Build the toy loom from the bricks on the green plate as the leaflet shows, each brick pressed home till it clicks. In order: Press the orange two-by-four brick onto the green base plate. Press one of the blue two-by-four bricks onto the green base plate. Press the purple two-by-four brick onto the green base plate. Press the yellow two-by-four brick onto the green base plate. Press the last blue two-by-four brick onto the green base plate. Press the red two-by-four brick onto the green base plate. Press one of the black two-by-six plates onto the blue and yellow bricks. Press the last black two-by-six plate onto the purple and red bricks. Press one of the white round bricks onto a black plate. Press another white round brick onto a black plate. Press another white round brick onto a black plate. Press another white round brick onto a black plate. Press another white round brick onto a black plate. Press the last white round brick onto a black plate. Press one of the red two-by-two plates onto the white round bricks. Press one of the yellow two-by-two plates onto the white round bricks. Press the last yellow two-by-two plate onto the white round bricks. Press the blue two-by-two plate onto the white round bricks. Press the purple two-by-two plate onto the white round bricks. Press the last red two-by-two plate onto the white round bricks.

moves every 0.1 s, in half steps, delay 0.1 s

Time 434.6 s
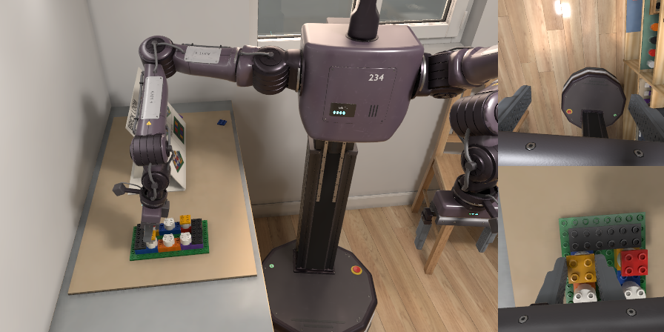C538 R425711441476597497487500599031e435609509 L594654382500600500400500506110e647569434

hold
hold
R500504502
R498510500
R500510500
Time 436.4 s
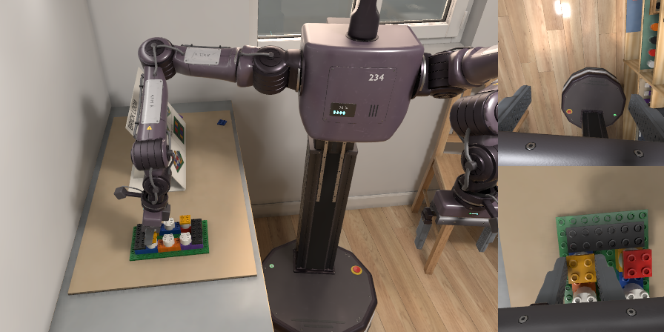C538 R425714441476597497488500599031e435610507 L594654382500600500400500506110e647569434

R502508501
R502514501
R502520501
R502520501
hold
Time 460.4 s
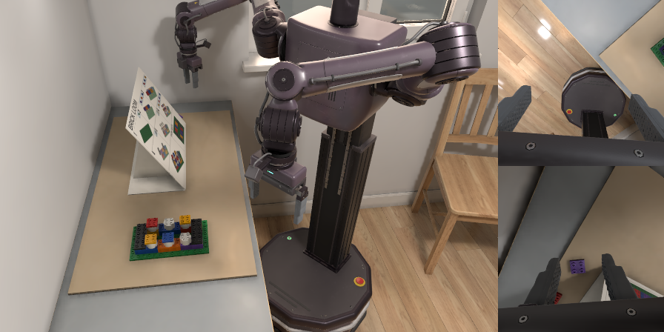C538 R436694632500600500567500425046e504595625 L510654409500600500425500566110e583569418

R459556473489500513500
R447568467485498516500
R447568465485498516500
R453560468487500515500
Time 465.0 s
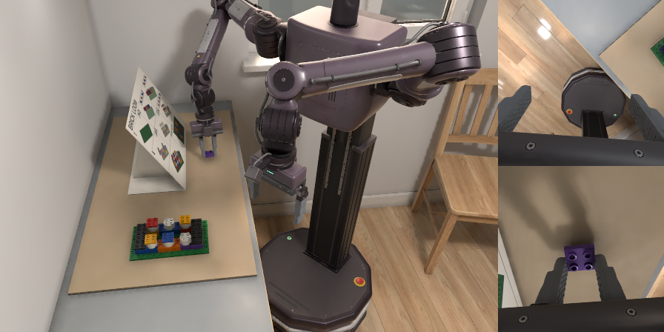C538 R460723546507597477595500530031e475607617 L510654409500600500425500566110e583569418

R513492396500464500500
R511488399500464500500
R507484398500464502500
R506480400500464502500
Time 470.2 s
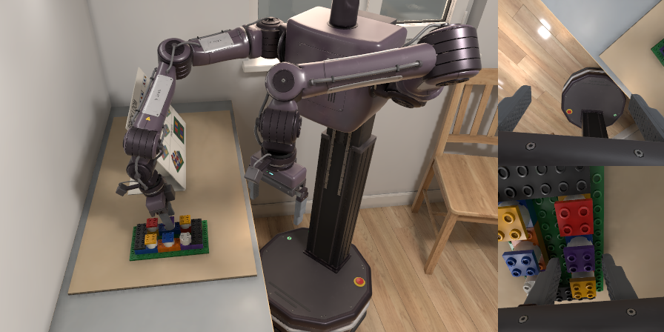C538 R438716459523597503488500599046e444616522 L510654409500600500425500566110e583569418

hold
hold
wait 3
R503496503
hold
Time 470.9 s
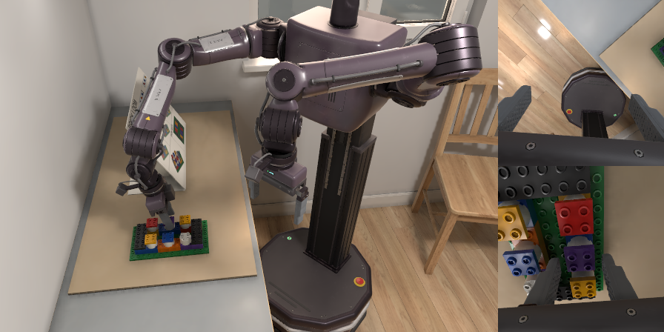C538 R438716459524597503488500599046e444616521 L510654409500600500425500566110e583569418

hold
hold
R502486501
R503470503
R503454514501502504500
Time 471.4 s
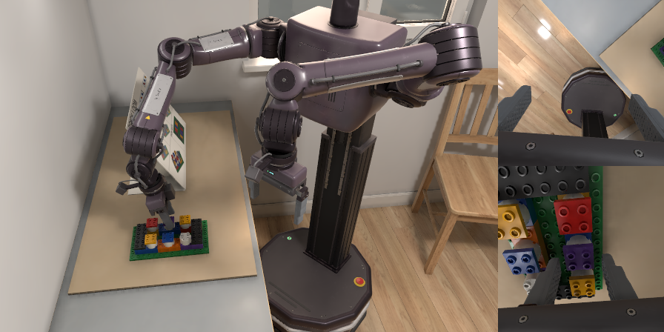C538 R438714459524597503488500599046e444615522 L510654409500600500425500566110e583569418

R505448530499504506500
R508462545499506506500e483472549
R509486555499506504500
R507506546499504504500
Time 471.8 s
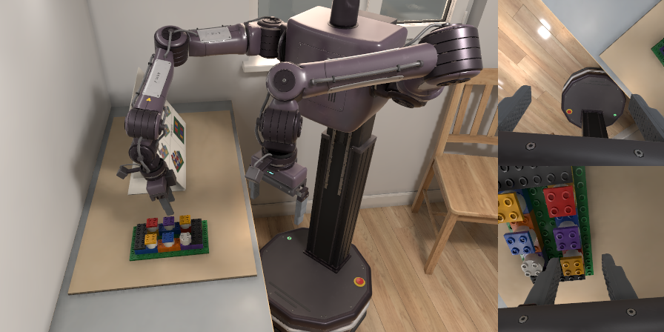C538 R439705464520598502491500600046e441609531 L510654409500600500425500566110e584569418

R505514530
R505510513
hold
hold
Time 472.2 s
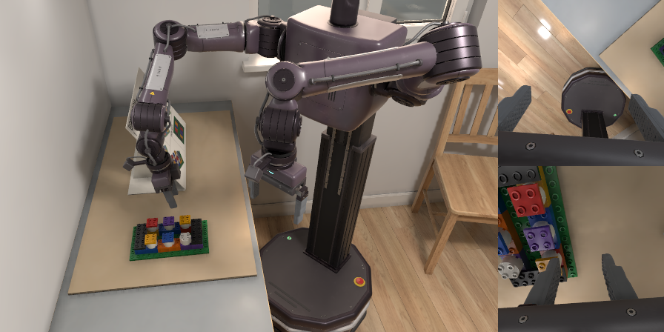C538 R440707471518598501493500600046e439609538 L510654409500600500425500566110e583569418

hold
hold
hold
B498501505
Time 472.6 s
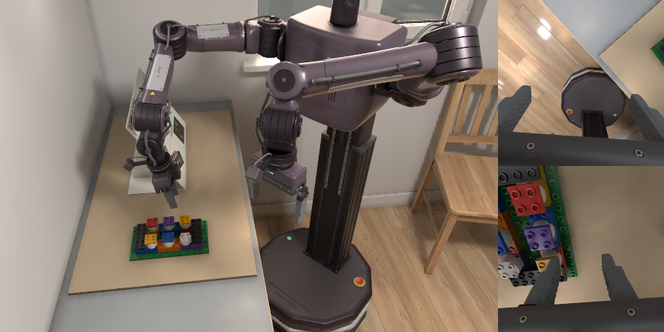C538 R440707471518598501493500600046e439609538 L510654409500600500425500566110e583569418

R502498501500502502500 B491505519
B482510537
B475514550
R513492501 B473515555
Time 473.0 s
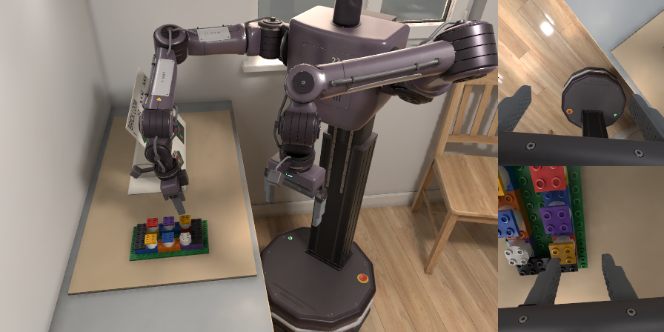C538 R449708464518598503486500599046e443609533 L523655407501600500420501560110e594568421

B475514550
B482510537
B492504517
hold
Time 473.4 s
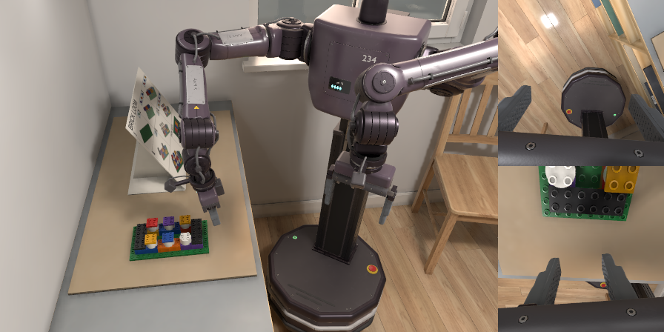C538 R472706453516599505472500596046e455609518 L554654407499600500413499548110e621569430

hold
hold
hold
hold
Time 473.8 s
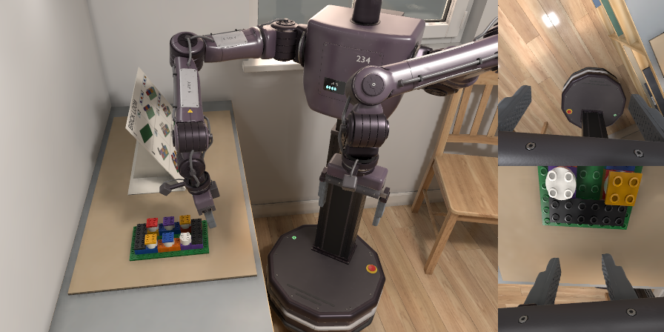C538 R468708453517598505473500596046e455609518 L549655406501600500413500549110e620569431

R507494503500500500500
hold
hold
hold
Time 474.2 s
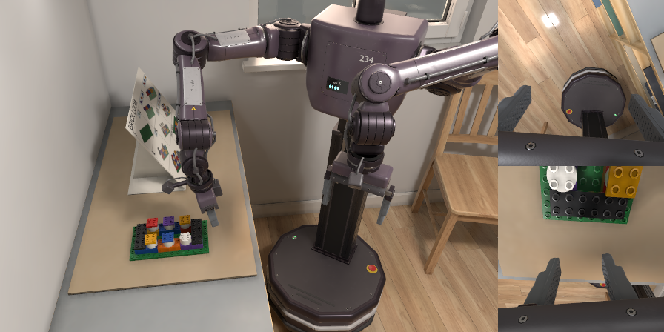C538 R470707453517598505473500596046e455609518 L551654406500600500413500549110e621568431

R496500528499498504500
R491500558496498511500
R485502584495498514500
R480504599495496514500
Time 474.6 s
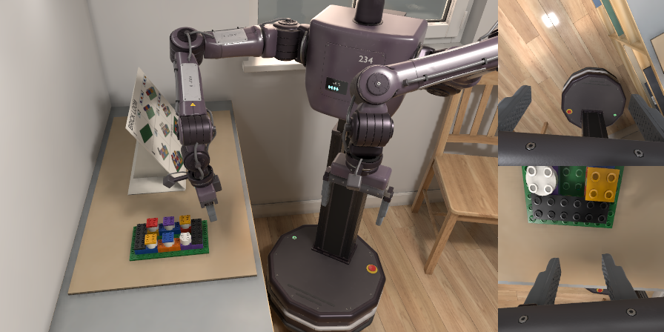C538 R468707460512599504472500596046e453609524 L551654406500600500413500549110e621569431

R475506604495496514500
R475506602497498513500
R476506602496500511500
R476504602498498511500
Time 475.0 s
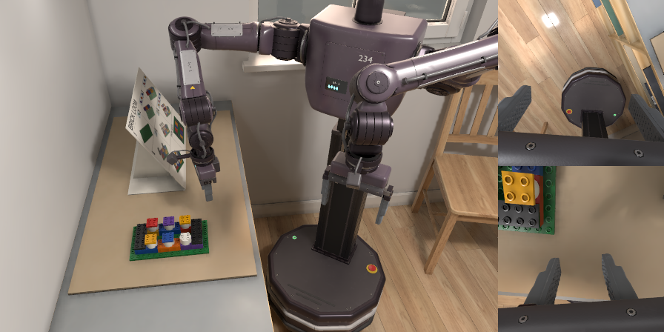C538 R463709483502600500470500595046e449609546 L551654407500600500413500549110e621569431

R477504604498498509500
R476502602497500507500
R475502602
R475504602500502502500
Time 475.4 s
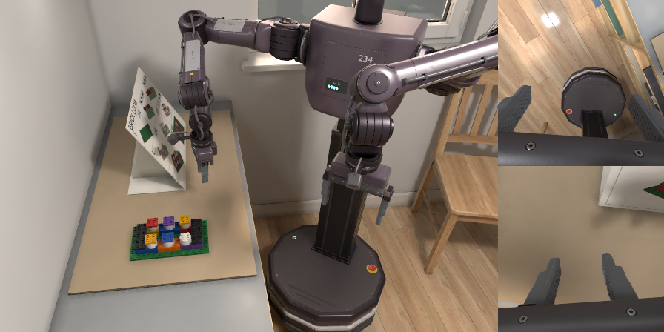C538 R457710506496600498469501595046e453613572 L551654407500600500413500549110e621569431

R475504604
R475500602
R476500602500502500500
R476500602e565490569
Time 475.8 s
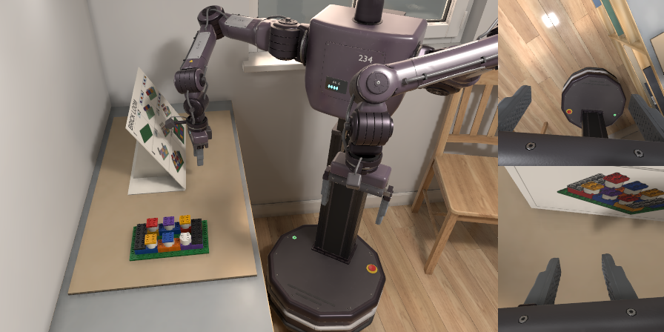C538 R452711529496600498470500595046e467616595 L551654407500600500413500549110e621569431

R475498602502502500500e561482558
R475496604502502500500e562488547
R475494602e563492543
R476492602500502500500e560490535
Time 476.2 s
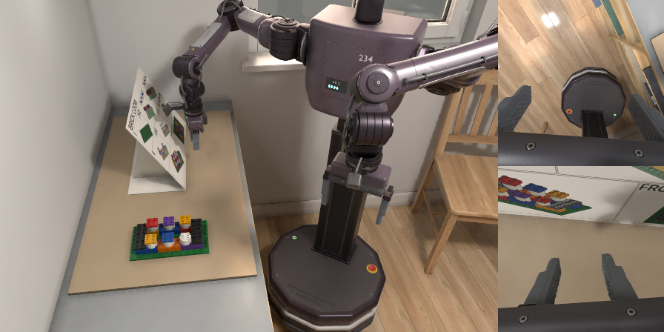C538 R446710551497600499472500596046e482614609 L551654406500600500413500549110e621569431

R479492603e552490529
R479490603502502500500e544488521
R476488602e539488518
R476486602500500500500e537484516
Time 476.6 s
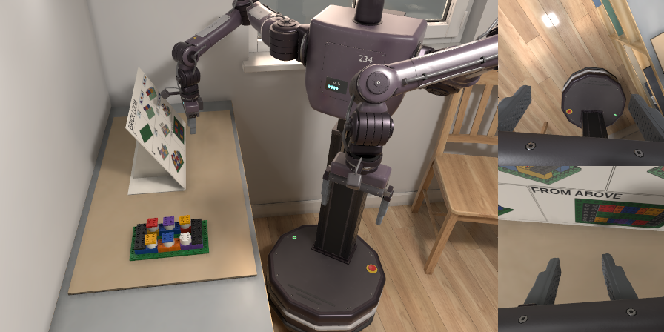C538 R441709574497600499473500596046e495611616 L551654407500600500413500549110e621569431

R478484602e532484513
R476484602500500502500e517472504
R472484599499500504500e506464499
R465482598499500506500
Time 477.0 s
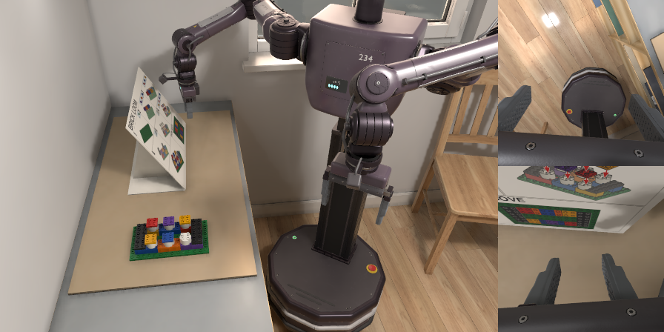C538 R436706597497600499473500596046e502607619 L551654407500600500413500549110e620569430

R457486596499502506500
R447492588497502507500
R430500572498504511500e464514488
R416508552499508513500e448526481
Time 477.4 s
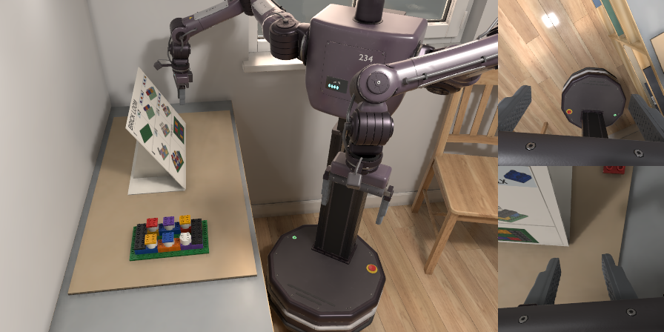C538 R425703617492600497474501597046e500603618 L551654407500600500413500549110e620569431

R404518529497512513500e434536472
R402526511497514513500
R408536495499512513500
R419538486499512513500
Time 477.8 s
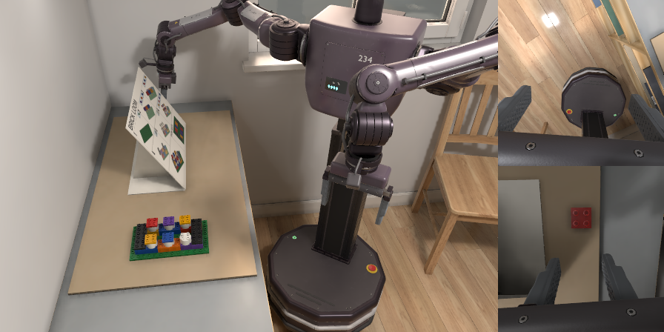C538 R404708623482598496482501598046e486610612 L551654406500600500413500549110e620569431

R441532485498510511500
R463524490500506508500
R485512495
R497502497
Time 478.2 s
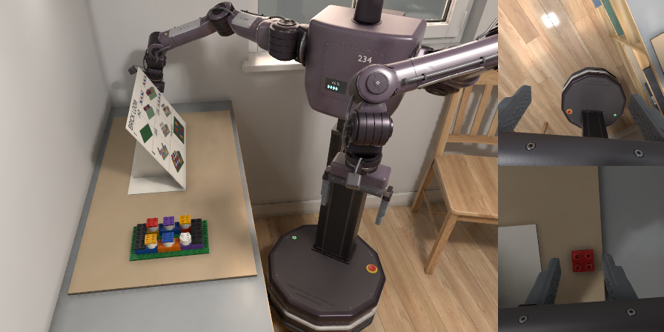C538 R392715621476597497488500599046e476616605 L551654406500600500413500549110e621569431

hold
hold
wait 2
R504498499
R506498499
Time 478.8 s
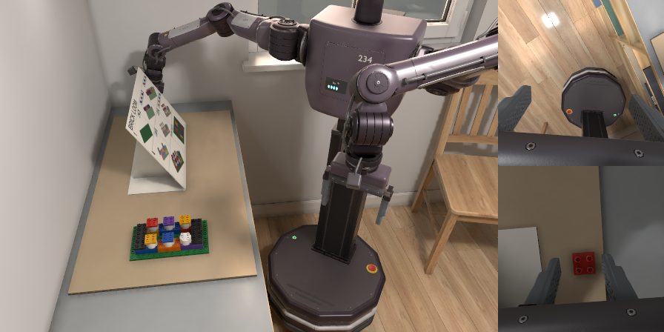C538 R392716620476597497488500599046e476616604 L551654406500600500413500549110e621569431

hold
hold
R502496500
hold
R505514503
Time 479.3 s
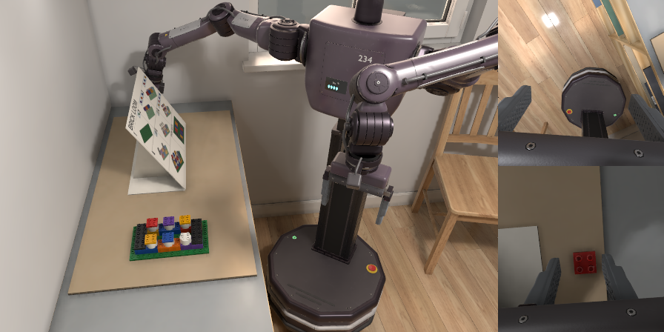C538 R392716620476597497488500599046e476616604 L551654406500600500413500549110e621569431

R508544508500502498500
R508554506
R505536503
R504518501502500501460
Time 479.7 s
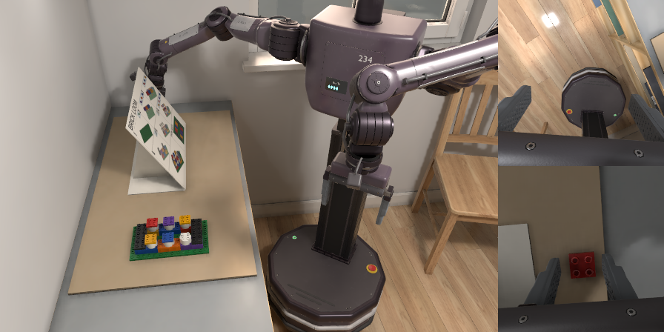C538 R393723621477597497489501599046e473620602 L551654406500600500413500549110e621569431

R504506501502500501460
R504500501500500500460
hold
hold
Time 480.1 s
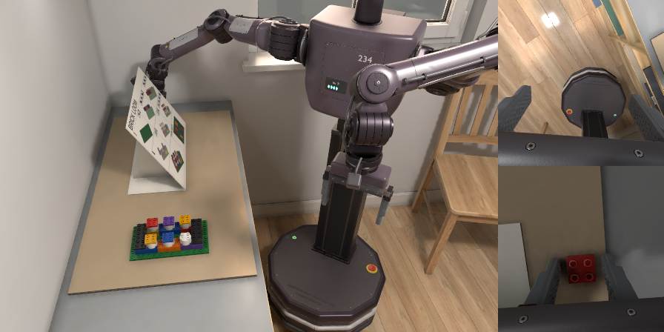C538 R393726621476597498488500599046e473621601 L551654406500600500413500549110e621569431

R504498499500500500465
hold
hold
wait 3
R504492499
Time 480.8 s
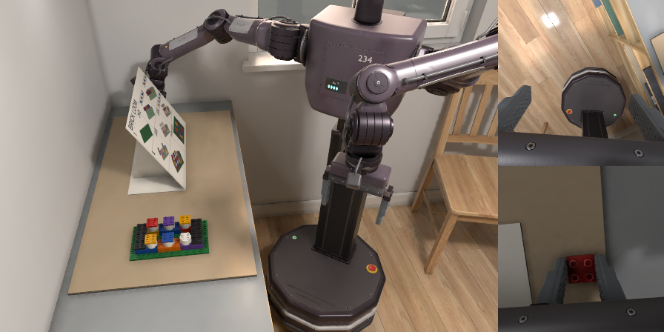C538 R393726621477597498489500599031e473621601 L551654406500600500413500549110e621569431

R509482502
R534466513499496496500
R564450520500492492500e546466541
R585442521502492489500e559460550
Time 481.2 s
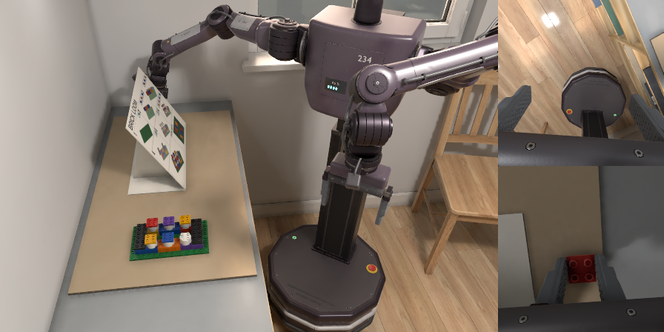C538 R397721623479598497486500599031e476618604 L550654406500600500413500549110e621569431

R598446516501490487500e564454547
R602454499501490487500e569458539
R599460477502492489500
R589472451502496491500
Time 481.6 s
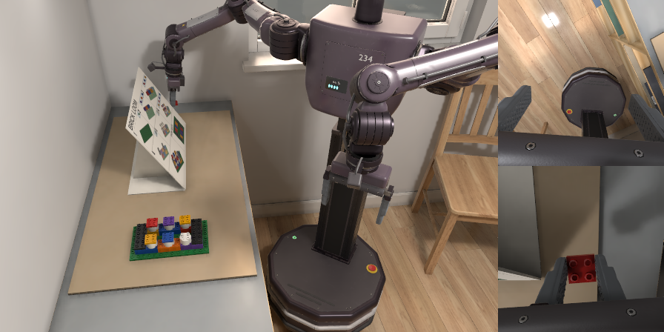C538 R418710624487599498480500598031e491609615 L551654407500600500413500549110e621569431

R575486427
R559496410e540498513
R547500403498502499500e525510509
R536504397498504500500
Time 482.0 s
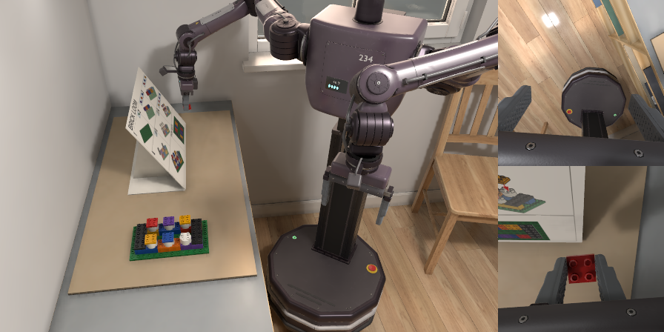C538 R433707607490599498479499598031e504604619 L551654406500600500413500549110e620569431

R527506395499506502500
R525508394499506502500e481516496
R523508394499504502500e474522494
R521508395499504504500e462522488
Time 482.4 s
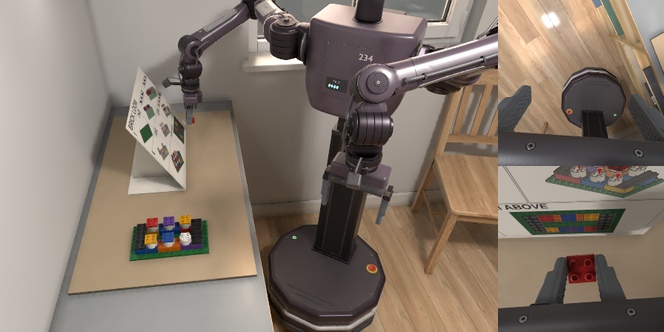C538 R438709583488599498483500599031e504607619 L551654406500600500413500549110e620568430

R518508393499504504500e451524483
R516506394499504502500
R516504394499504502500
R518502393499504504500
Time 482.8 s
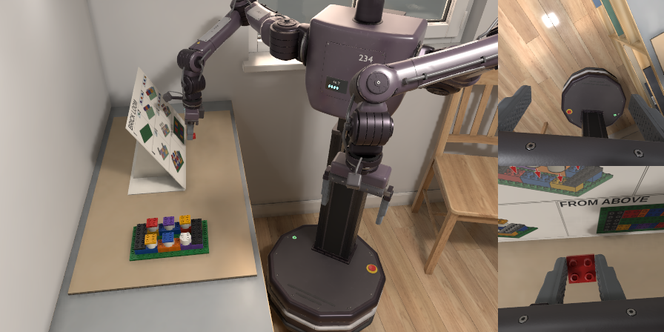C538 R441711560486599498486500599031e494611616 L551654406500600500413500549110e620569431

R518500393e421518451
R518500393499502502500e418518439
R519498395e414506423
R519496395500502502500e415504409
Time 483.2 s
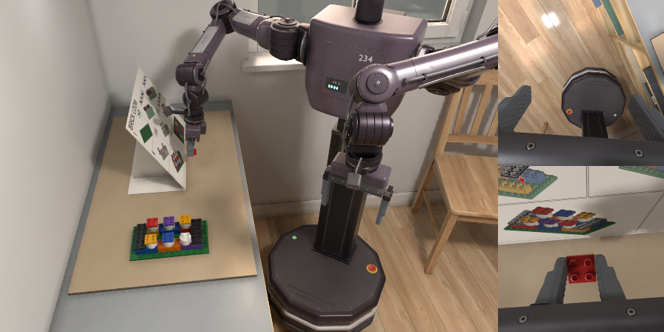C538 R444712536483599498488500599031e476614605 L551654406500600500413500549110e621569431

R519494395
R518492391
R520492393498502500500
R518492393499500502500
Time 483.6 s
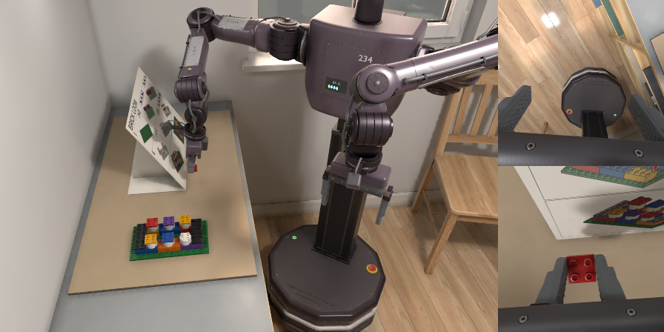C538 R447711512483598499489499599031e459614584 L551654406500600500413500549110e621569431

R516490394
R514490394
R512492392499500502500e484492380
R510494393e496492384
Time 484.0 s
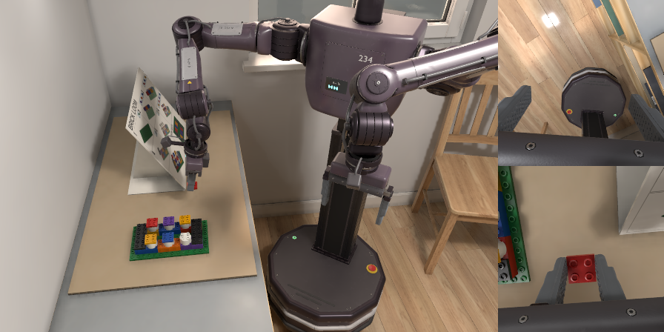C538 R449709488482598498489500599031e450613559 L551654406500600500413500549110e621569431

R508492391499498504500e504498386
R506494394499498504500e511498389
R506498394499500504500
R503502397497500505500
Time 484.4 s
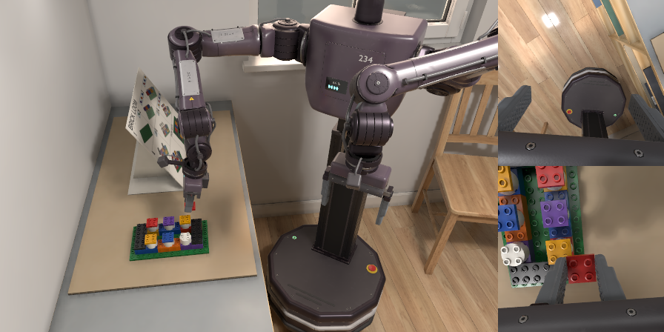C538 R450709464479598498488499599031e450612535 L551654406500600500413500549110e621569431

R501508407499498504500
R500512430499498504500
R502512454
R501506479
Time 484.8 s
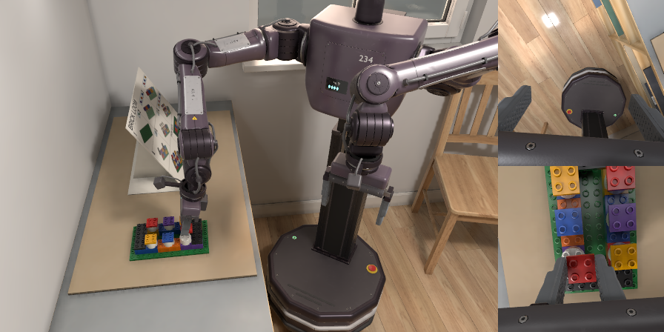C538 R450711445476597498487499599031e456614516 L551654406500600500413500549110e621568431

hold
R501498504
hold
hold
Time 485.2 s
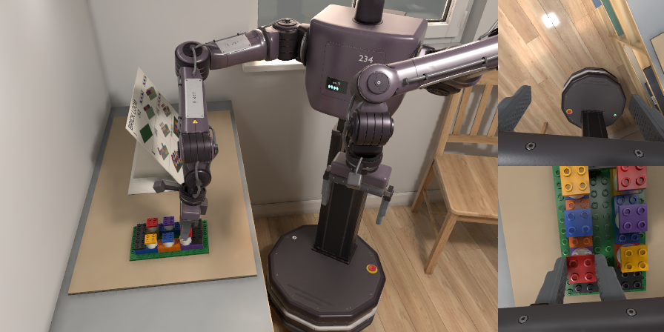C538 R449712444476597497487500599031e457615513 L551654406500600500413500549110e621568431

hold
hold
R501500504
hold
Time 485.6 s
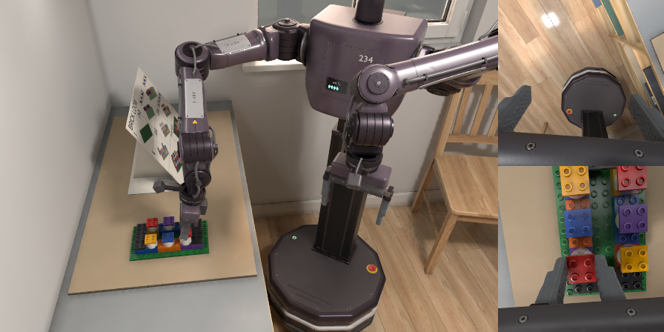C538 R449712444476597497487500599031e457615513 L551654406500600500413500549110e621568431

hold
hold
R498502500
R496508501
R499508502
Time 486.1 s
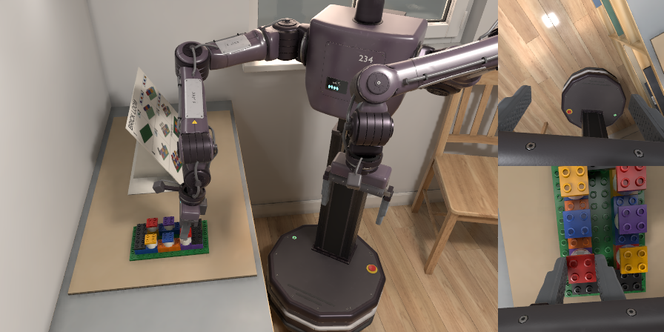C538 R449712444476597497487500599031e457615513 L551654406500600500413500549110e621568431

R500506502
R500506502
R500508502
R500506502500502500500
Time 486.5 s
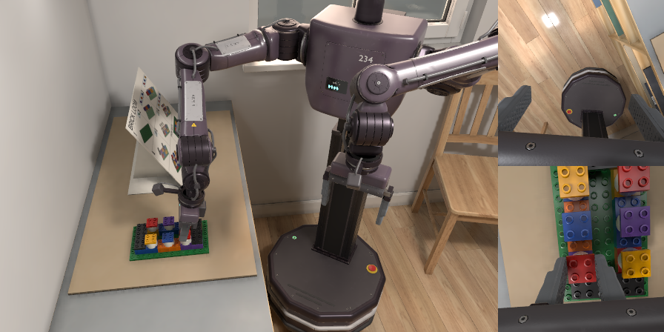C538 R448714444476597497487500599031e457616513 L551654406500600500413500549110e621568431

hold
hold
R500512502
R500518502
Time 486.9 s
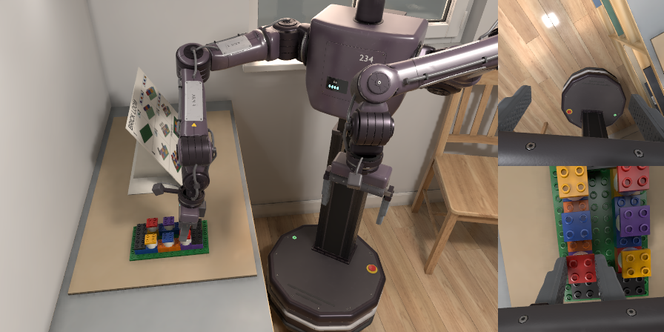C538 R448714444476597497488500599031e457616513 L551654406500600500413500549110e621568431

R500524502
R501524504
R501522504
R501522504500500500500
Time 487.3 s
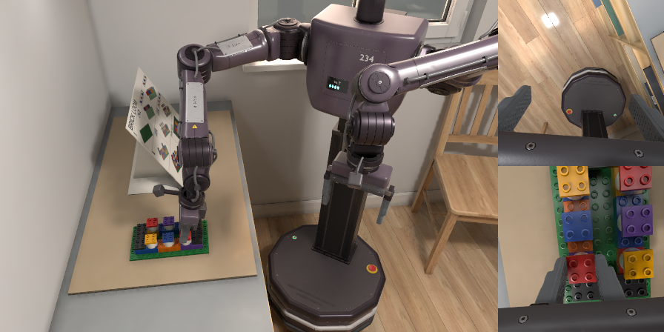C538 R448715444476597497488500599031e458617512 L551654407500600500413500549110e621568431

hold
hold
R501510504
R501500504500500498515
R501498504
